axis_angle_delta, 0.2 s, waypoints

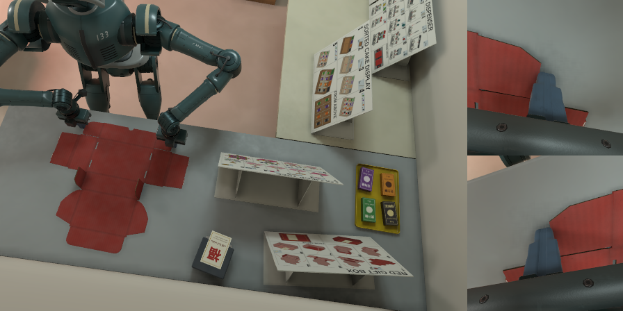R 315 -86 12, 0 -1 -100, 20 98 -1, 0. L 394 293 14, 0 1 -100, 21 98 1, 0. Base. Camera 927 428 1313, -35 8 -93, 2 100 8

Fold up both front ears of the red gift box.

right position: 0.2 0.4 -0.2; rotation: 0.49 -0.83 0.28 0.5
left position: 0.0 -0.5 1.5; rotation: -0.76 0.19 0.62 0.7
base: 0.0 0.0 0.0
